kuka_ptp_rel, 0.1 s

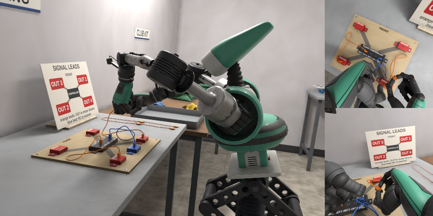R joints 126 38 -105 127 -139 69 -36, 534 23 120, 38 59 -71, 89 -44 11, 3, tips 18 34 106, 18 58 107, 7 45 62, -10 42 56, -22 42 51. L joints 142 40 -113 99 123 -79 117, 502 65 152, -22 -68 -69, -38 -60 71, 12, tips 17 -28 106, 17 -66 108, 6 -44 74, -10 -40 66, -21 -39 60. Torso joints 158. Base. Camera 46 1324 419, 24 -95 -19, -96 -26 8

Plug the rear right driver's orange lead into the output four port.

R: GRIP(0.0)
L: PTP_REL {A1 -0.45, A2 -0.49, A3 0.12, A4 -0.57, A5 0.23, A6 0.13, A7 -0.07}
L: GRIP(12.4)
